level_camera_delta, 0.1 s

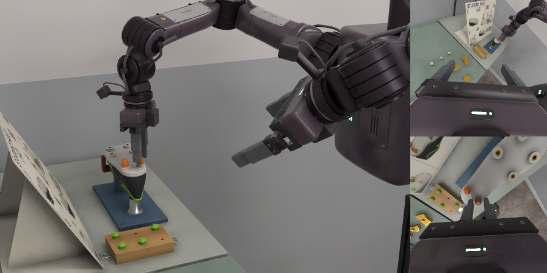R -155 497 1297, 0 100 1, 26 0 97, 24. L 78 279 816, -60 55 59, 47 -36 81, 110. Base. Camera 656, 0 33 94, 100 1 0

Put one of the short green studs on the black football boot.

R501481496500465500500 L500500500500500500500 B500500500
